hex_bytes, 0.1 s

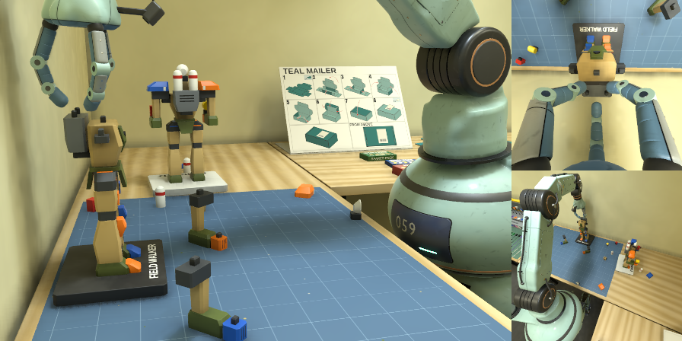R -230 60 669, -8 100 1, -29 -2 -96, 35, tips 0 -26 146, 22 12 147, -22 12 147. Base. Camera 1099, 0 23 97, 100 0 0

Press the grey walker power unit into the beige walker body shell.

7FC8038027E1825803D1B8008108067EF7F78018117F6801800800800
